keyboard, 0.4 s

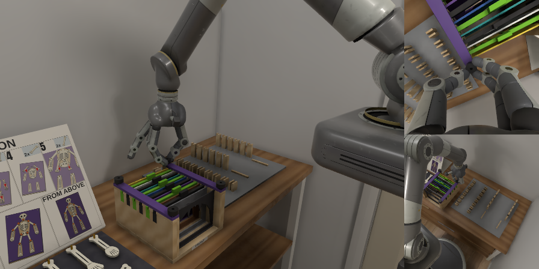R -97 410 911, -3 100 -1, -95 -3 -32, 4, tips 0 -16 175, 30 9 177, 0 11 177, -30 101 174. Base. Camera 559, 1 35 94, 100 -4 0

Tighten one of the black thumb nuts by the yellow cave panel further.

> d6 w1 e24 x4 ring 0 -3 1
